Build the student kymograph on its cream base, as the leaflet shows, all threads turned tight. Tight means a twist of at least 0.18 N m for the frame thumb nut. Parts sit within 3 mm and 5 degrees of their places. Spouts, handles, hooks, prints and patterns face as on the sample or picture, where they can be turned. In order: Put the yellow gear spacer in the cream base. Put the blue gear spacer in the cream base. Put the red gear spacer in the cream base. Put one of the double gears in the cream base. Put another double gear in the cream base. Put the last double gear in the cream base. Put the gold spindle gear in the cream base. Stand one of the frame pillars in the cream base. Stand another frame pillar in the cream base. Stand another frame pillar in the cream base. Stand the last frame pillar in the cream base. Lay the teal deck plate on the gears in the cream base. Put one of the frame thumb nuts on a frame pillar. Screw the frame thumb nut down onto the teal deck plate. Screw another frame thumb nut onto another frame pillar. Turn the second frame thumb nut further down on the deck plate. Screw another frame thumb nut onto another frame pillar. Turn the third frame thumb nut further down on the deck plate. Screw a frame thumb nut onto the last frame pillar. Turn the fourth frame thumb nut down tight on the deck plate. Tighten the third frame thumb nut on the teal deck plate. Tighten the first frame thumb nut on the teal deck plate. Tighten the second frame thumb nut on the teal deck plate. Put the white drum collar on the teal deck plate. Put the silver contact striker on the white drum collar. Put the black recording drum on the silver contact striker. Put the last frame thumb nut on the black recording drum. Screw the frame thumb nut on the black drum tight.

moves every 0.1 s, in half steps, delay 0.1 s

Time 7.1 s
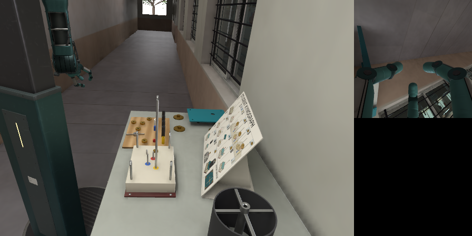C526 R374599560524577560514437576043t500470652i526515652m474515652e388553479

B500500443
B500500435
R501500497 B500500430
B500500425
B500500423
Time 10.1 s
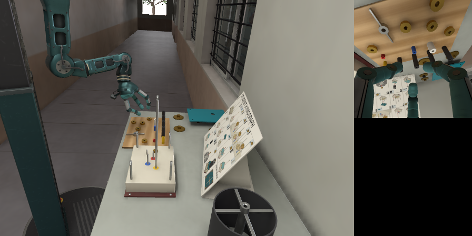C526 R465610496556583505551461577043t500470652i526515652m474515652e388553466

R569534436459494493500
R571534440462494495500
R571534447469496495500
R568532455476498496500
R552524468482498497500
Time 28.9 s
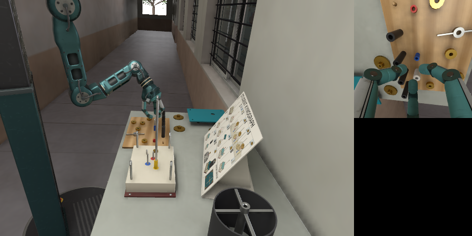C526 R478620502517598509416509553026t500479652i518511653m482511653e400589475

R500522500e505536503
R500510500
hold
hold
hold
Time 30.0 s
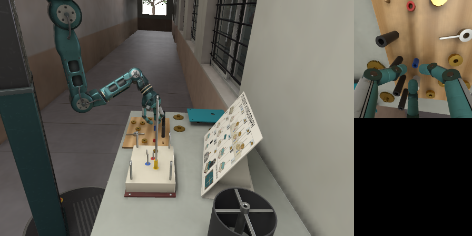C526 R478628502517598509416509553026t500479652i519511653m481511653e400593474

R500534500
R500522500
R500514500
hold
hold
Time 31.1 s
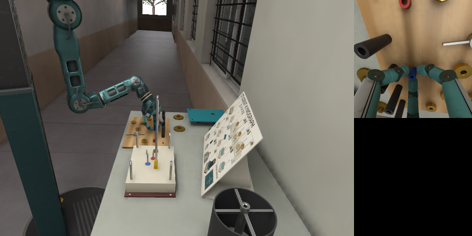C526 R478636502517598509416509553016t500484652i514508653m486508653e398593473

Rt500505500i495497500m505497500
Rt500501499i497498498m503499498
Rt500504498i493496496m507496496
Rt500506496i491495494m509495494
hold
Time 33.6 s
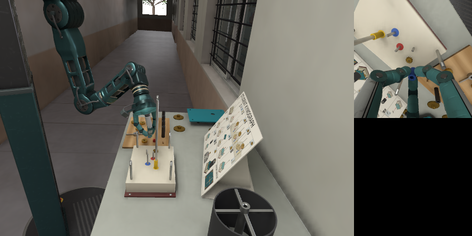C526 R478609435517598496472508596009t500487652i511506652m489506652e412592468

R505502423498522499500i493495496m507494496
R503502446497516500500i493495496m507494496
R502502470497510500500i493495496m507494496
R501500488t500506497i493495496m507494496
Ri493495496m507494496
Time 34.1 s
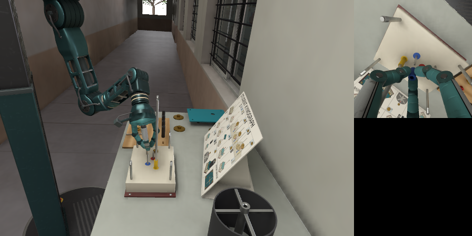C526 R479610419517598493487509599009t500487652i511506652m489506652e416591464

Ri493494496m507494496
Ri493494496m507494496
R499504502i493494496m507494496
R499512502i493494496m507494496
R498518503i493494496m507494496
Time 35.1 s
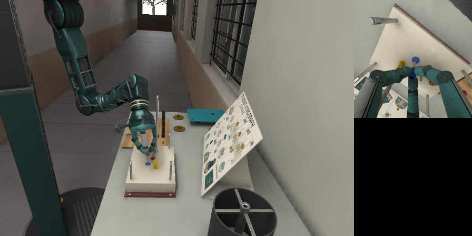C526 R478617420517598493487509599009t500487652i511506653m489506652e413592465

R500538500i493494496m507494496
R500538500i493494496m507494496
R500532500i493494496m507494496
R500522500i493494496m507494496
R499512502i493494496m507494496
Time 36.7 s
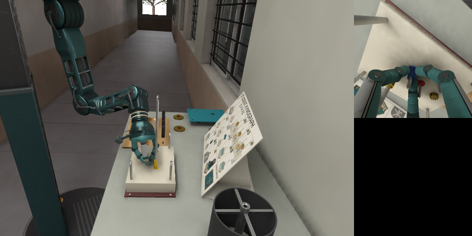C526 R478626420517598493487509599014t500484652i512507652m487508653e409592467

Rt500495500
Rm496502500
hold
R501494498m498501500
R500486500
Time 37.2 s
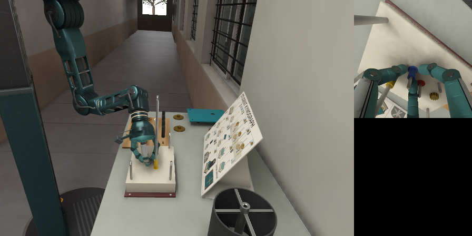C526 R478626420517598493487509599026t500479652i518511652m482511652e409592467

R500474500
R499458502
R499446509499494502500m501500500
R497442522500484503500
R492444543500470503500
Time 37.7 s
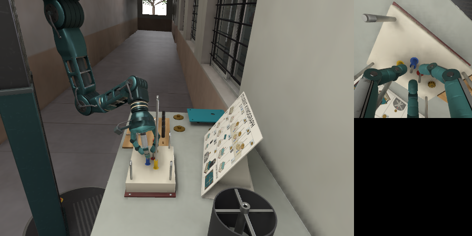C526 R478614422517598494482509598026t500479652i518511652m481511652e412592466

R488448565499456504500
R490460581500448507500
R497476591500444507500
R504498596500444507500
R507522595500444507500
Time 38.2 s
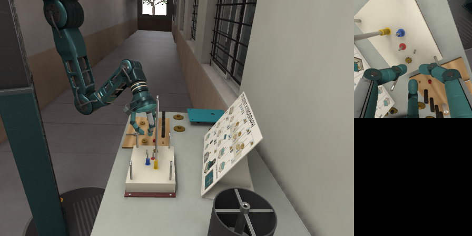C526 R476605441514599499443509582026t500479652i518511652m482511652e410592469

R505540594501444506500
R504554591501446506500
R507560583501450506500
R512560577500456503500
R515552562502464501500
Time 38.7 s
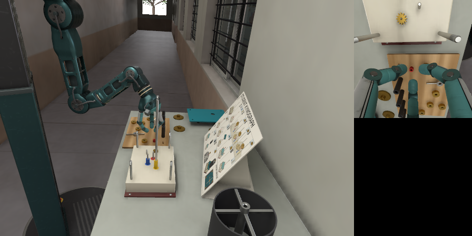C526 R478619467506600503409504541026t500479652i518511652m482511652e400593473

R513536544502474501500
R510520524502486501500
R505508511
hold
hold
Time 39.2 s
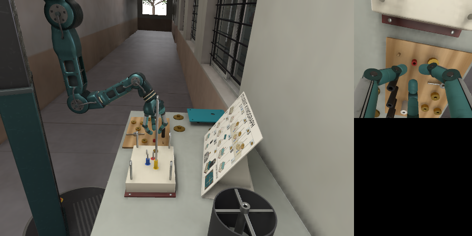C526 R480625474505600504404503529026t500479652i518511652m482511652e400593473

hold
R500510500
R498522499
R497536500
R499542502
R499540502
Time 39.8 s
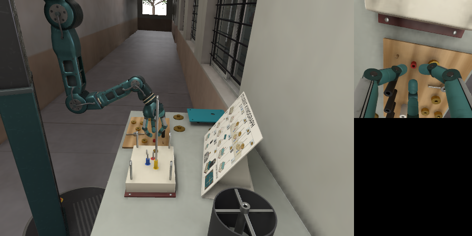C526 R480629474505600505404503529026t500479652i518511652m482511652e398593473

R499534502
R499524502
R500512500
hold
R500502500
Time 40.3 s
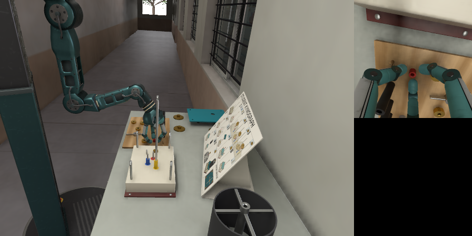C526 R480637474505600505404503529026t500479652i518511652m482511652e396593472

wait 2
Rt500503500i498499500m502499500
Rt500505500i496498500m504498500
Rm504498500
Rt500505500i496498500m504497500
Rt500505500i496498500m504497500
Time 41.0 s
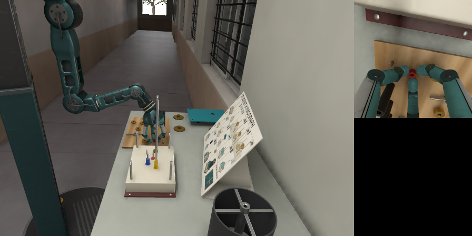C526 R480637474505600504404503529017t500483652i515509652m485509653e396593472

Rt500505500m504497500
Rt500505500i497498501m505497500
Rt500499500i496498501m500500499
Rt500503498i497499498m504498497
Rt500506497i494496496m509495495
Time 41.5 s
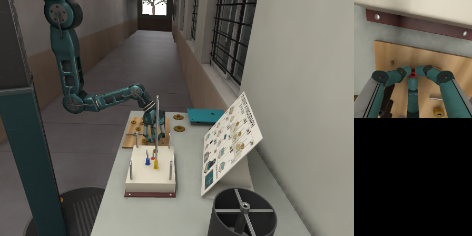C526 R480637474505600504404503529011t500486653i511506653m487507653e396593472

Rt500509496i492495494m511493494
Rt500507497i494496496m509495496
R500498500
R500490500
R500478497
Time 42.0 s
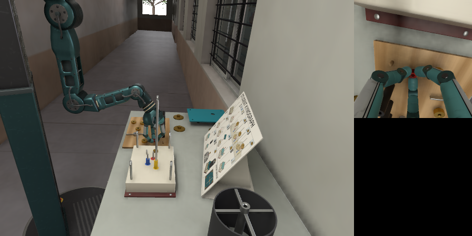C526 R480637474505600505404503529009t500488652i511506652m488507653e396593472

R502464487500504500500
R506450475500510500500
R508442454500520500500
R508440433500526500500
R507444417500528500500
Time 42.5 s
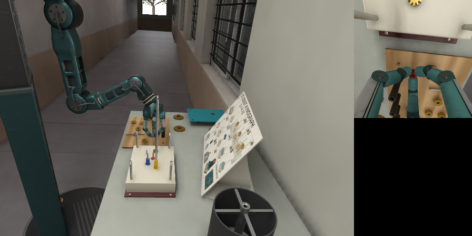C526 R481623464506600504409504542009t500488652i511506652m488507653e402593472

R505450409500530500500i493496497m510494495
R502460403499532502500t500508496i492496496m511493494
R500470402499534502500t500509496i491495495m512493494
R502484403500538500500
R504496410500540500500
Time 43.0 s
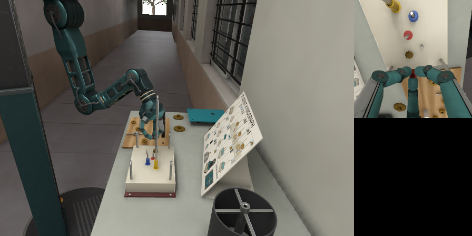C526 R482614441507600503424503565008t500488652i511506652m488507653e410592469

R507502431497530500500
R507504456497518500500
R504502481498510499500t500507496i493496496m510493494
Rt500506497i494497497m508494495
Rm508494495
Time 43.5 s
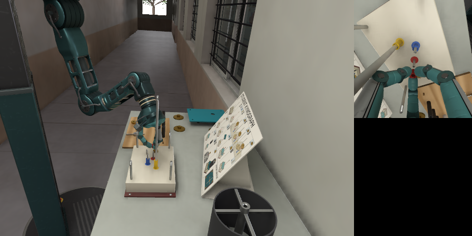C526 R483614428508600501439504579008t500488652i511506652m488507653e416591464

Rt500506497m508494495
R500502500i494497497m508494495
R500506500
R500512500500500503500
R500518500
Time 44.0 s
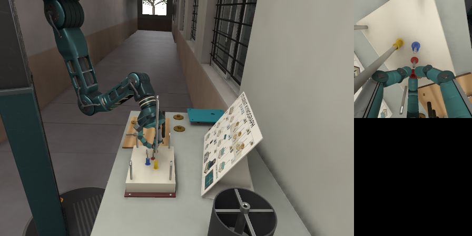C526 R483615428507600501439503579009t500488652i511506652m488507652e416591464

R502520501499498502500
R500520500
R500518500
R500518500
R499518502
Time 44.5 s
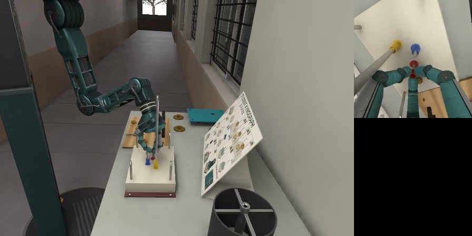C526 R483620428506600501438503578009t500488652i511506652m488507652e414591465

R499520502
R500520500
R500520500i494497497m508494496
R500518500
R500516500
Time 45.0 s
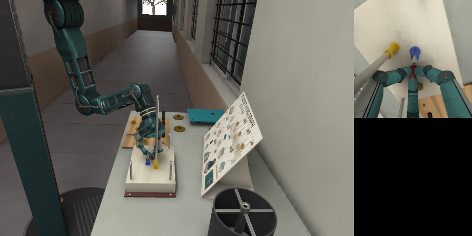C526 R483626428506600501438503578009t500488652i511506652m488507653e412592466

R500514500i494497497m508494496
Ri494497497m508494496
Ri494497497m508494496
Rt500507497i493496496m509493495
Rt500508496i492496495m510493494
Rt500506497i493497497m508494496
Rt500502499i498499499m503498499
Rt500499500i501500500m499500500
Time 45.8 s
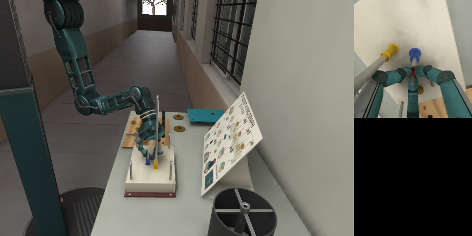C526 R483627428506600501438503578009t500488652i511506652m488507652e411592466

Rt500499500i501501500m499501500
Rt500498500i502501500m498501500
Rt500498500i502501500m497501500
Rt500493500i506503500m494503500
Rt500491500i509505501m492504500
Rt500490500i510506501m493504500
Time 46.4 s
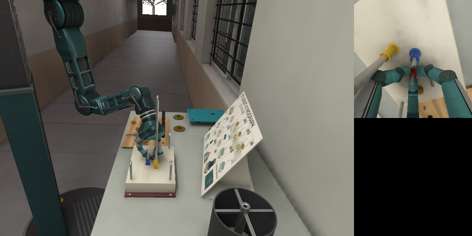C526 R483627428506600501438503578015t500484652i513508651m486508652e411592466

Rt500493500i509505502m495503500
R500500500t500499500m499500500
R500494500t500502500i506504502m501499500
R499484502t500503500i505503502
R500466503i501501501
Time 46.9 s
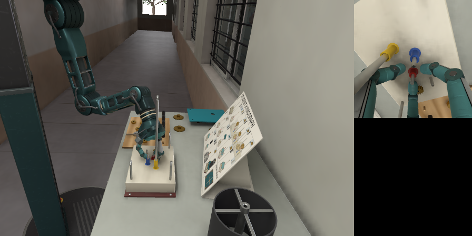C526 R483627428506600501438503578032t500476652i522513652m480512652e412592466

R500456510500498500500i496498500
R504456529500494500500
R507462553500490500500i496498499
R506470578500486500500
R507478595499482502500
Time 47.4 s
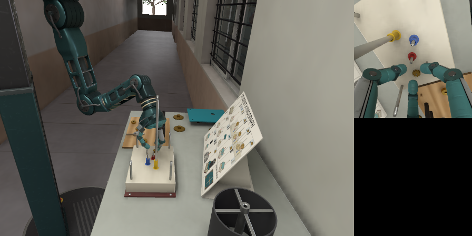C526 R484617434506600501435504576029t500478652i520512653m481511652e414591467

R508482603500480503500
R511484606502478501500
R513488604502476501500
R515494604499474502500
R521502603499474502500
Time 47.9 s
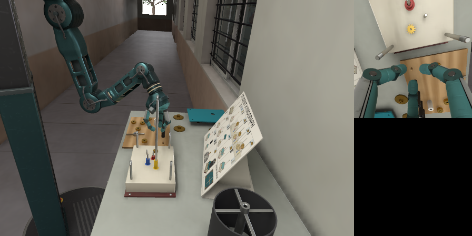C526 R486612462505600501422503562028t500478652i520511652m481511652e414591472

R526510602502476501500
R528514600502480501500
R529516601502484501500
R528518603502486501500
R529518601500486500500
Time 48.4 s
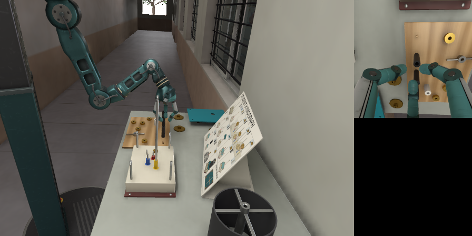C526 R494615492503600501410502543028t500478652i520511652m481511652e422589482

R529518601500486500500
R529518601500484500500
R528520600502478501500
R526520602502472501500
R528520600500466500500
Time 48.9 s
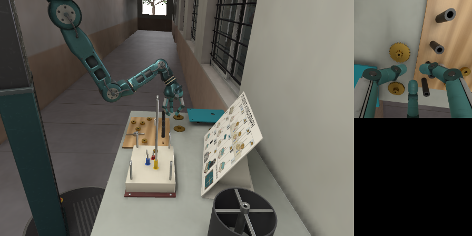C526 R501620517502600500405502530028t500478652i520511652m481511652e429585491

R528520600500460500500
R527520594502458501500
R525518586502460501500
R518512564500470500500
R513508541500480500500
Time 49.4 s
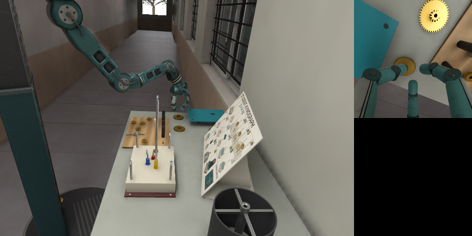C526 R508625543500600500400500495028t500478652i520511652m481511652e437577503

R506504519
hold
hold
R501500498
hold
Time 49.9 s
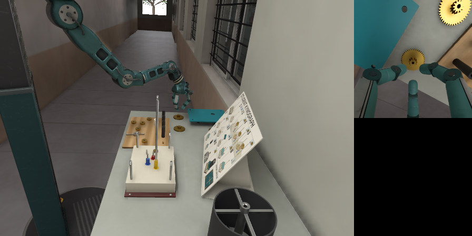C526 R509626548500600500401500486028t500478652i520511652m481511652e440574506

R501508498
R501520498
R500534497
R501542496500498500500
R501542496
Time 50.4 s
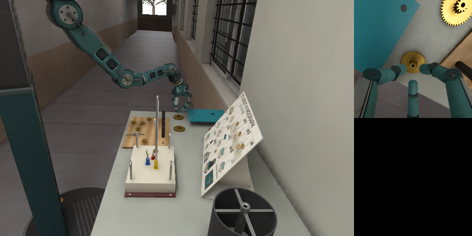C526 R509630548500600500401500487028t500478652i520511652m481511652e440574506

R501532498
R500520500
R500512500
R500506500
hold
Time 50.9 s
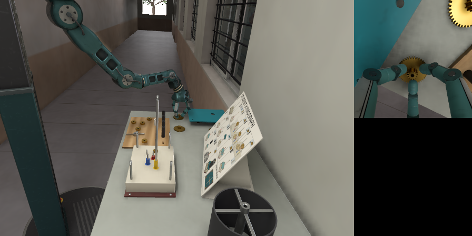C526 R509638548500600500401500486028t500478652i520511652m481511652e440574505

Rt500501500i499499500m501499500
Rt500506498i492495497m508495497
Rt500512495i485492493m515492493
Rt500512495i485491492m515491492
Ri490494495m511494495
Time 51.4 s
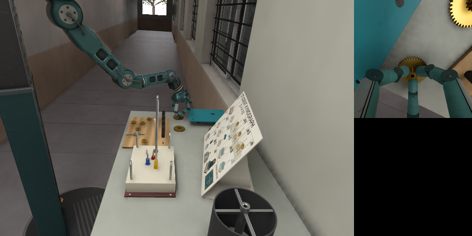C526 R509639548500600500401500486012t500485650i512507649m488507649e440574505

Rt500505498i494497497m507496497
Rm506496497
R500490500
R500478497
R498464489500504500500
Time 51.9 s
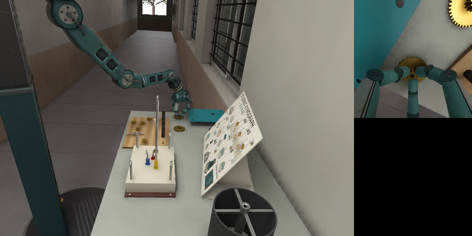C526 R509637548500600500401500486012t500485650i512507649m488507650e439574505

R495454472500510500500m507496496
R489452446500516500500t500506498i493496497m508495496
R482456424500522500500
R480460410500528500500
R479462405499532502500t500506497
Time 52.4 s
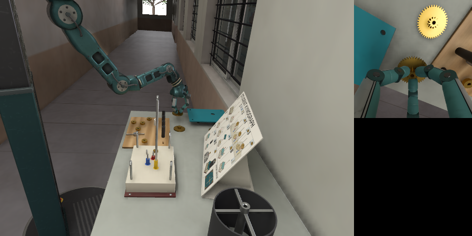C526 R507626535500600501400500500012t500485651i512507650m488507650e435579499

R477466401499534502500
R476468398497536500500
R475474397497538500500
R475476397499538502500
R475480397499540502500
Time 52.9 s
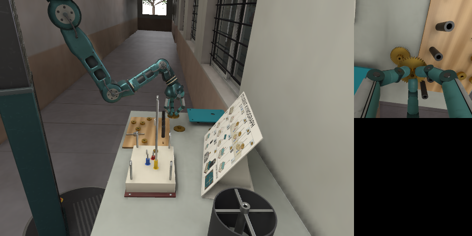C526 R499617505500600501406500535011t500485650i512507650m488507650e428586486

R475480397499540502500
R474484398499540502500
R472490397499540502500
R469496398497540500500
R467498397497540500500
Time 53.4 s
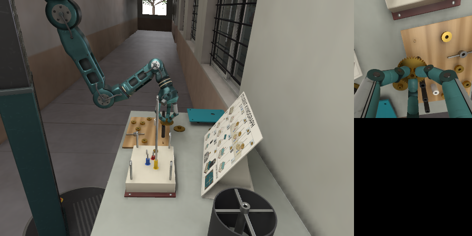C526 R492613477500600501426500567011t500485650i512507650m488507650e423589478

R467502397499540502500
R466502398499540502500
R465506400497534500500
R462508400497530500500
R462510408500522500500
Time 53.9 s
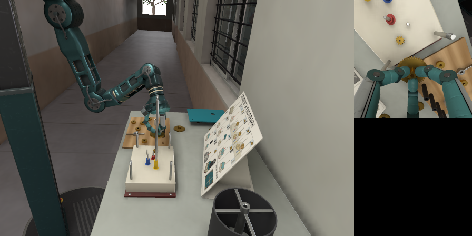C526 R484615452500600500450500587011t500485650i512507650m488507650e419590472

R464512416500516500500
R473510437497510500500
R483506459497506500500
R491502481
hold
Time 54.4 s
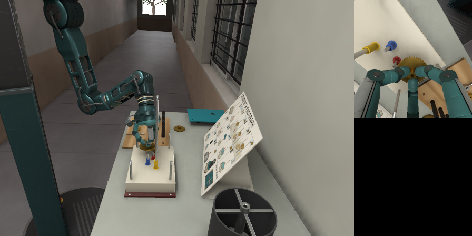C526 R476617435500600500461500592011t500485650i512507650m488507650e414591467

hold
hold
R502506501
R502512501
R499516502
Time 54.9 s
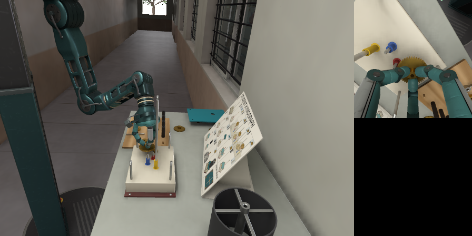C526 R476618435500600500461500592011t500485650i512507650m488507650e414591468

R499516502
R500516500
R500516500
R500518500
R500518500
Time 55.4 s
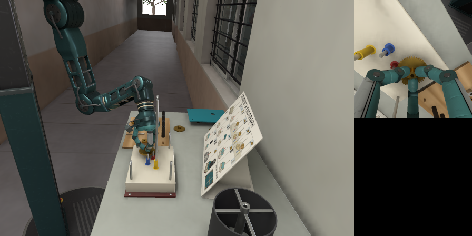C526 R476623435500600500461500592011t500485650i512507650m488507650e412592468

R500516500
R500512500
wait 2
R500502500t500504498i495497497m506496497
Rt500501499i498499499m502499499
Rt500499500i501500500m499500500
Rt500499500i501501500m499501500
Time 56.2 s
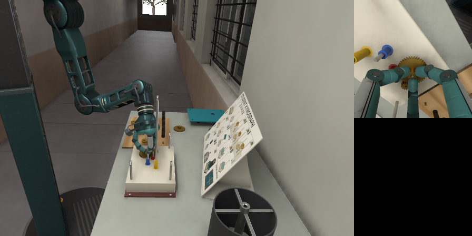C526 R476626435500600500461500592015t500484651i513508650m487508650e410592469

Rt500498500i502501500m498501500
Rt500499500
R500498500
R499492502
R500482503t500498501i502501501m498501501
R502466504t500497501i503502501m497501501
R504454508500496500500
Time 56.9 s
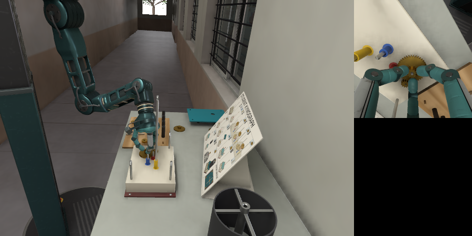C526 R476622435500600500461500592020t500481651i515509651m484509651e412592468

R514452525501490498500t500498501i503502501m498501501
R524456546501484498500t500498501i502501501m498501501
R535462566501478498500i502501501m498501501
R539470581501472498500
R540482589501470498500
